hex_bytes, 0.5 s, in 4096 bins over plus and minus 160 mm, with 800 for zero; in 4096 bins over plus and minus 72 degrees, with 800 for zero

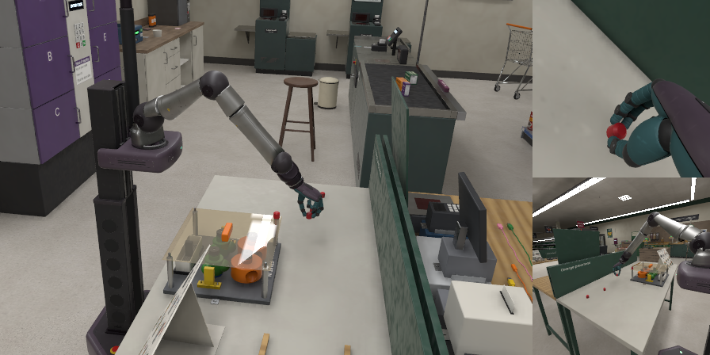R 189 872 1655, 0 100 0, 100 0 3, 14, tips 15 32 124, 24 61 125, 6 62 125, -10 41 57, -21 41 52. Base. Camera 964, 1 40 91, 100 -4 0

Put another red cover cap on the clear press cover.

27B5DF6977FD8039A9FFF8008008008008008008008008008008008007F98167EC800800800
